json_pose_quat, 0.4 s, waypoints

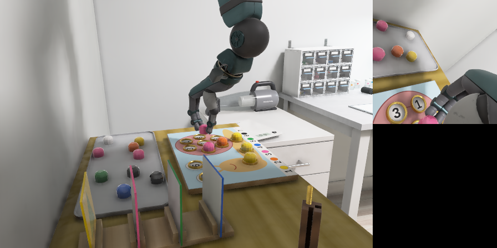R 333 -253 865, 2 -1 -100, 70 -72 2, 19, tips 15 29 124, 21 63 125, 4 63 125. Camera 323 413 1085, 7 -95 -30, -100 -7 -4
{"arm": {"position": [0.333, -0.253, 0.865], "rotation": [0.008, 0.926, 0.377, 0.006], "gripper": 0.019, "thumb": [0.015, 0.029, 0.124], "index": [0.021, 0.063, 0.125], "middle": [0.004, 0.063, 0.125]}}

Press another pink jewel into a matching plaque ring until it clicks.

{"arm": {"position": [0.302, -0.296, 0.854], "rotation": [0.008, 0.949, 0.316, 0.003], "gripper": 0.004, "thumb": [0.016, 0.040, 0.122], "index": [0.021, 0.056, 0.123], "middle": [0.005, 0.059, 0.123]}}
